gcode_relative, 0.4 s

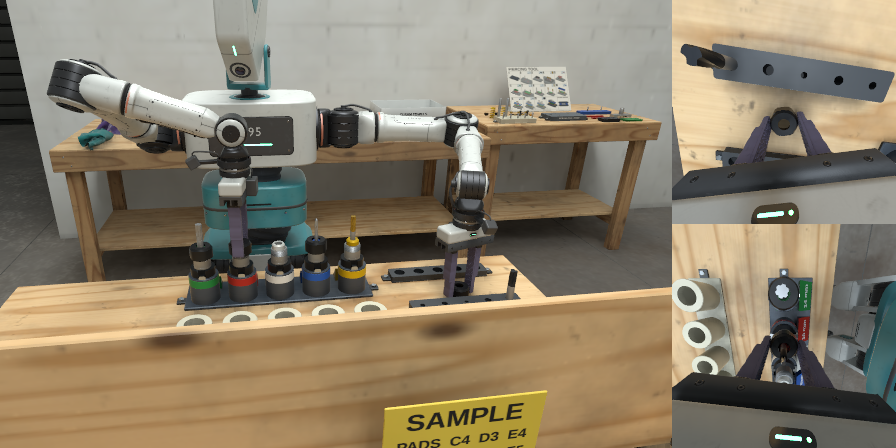R 334 -33 135, 0 0 -100, -99 14 0, 50. L 386 469 17, 0 0 -100, 30 -95 0, 49. Base. Camera 1347 31 611, -91 14 -39, 14 99 1

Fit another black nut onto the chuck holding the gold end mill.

T1 G91 G1 X0.2 Y0.3 Z-0.6 A0.1 B-0.1 C-5.3 S39.5
T2 G91 G1 X0.2 Y0.1 Z2.0 A0.0 B0.0 C0.0 S38.4
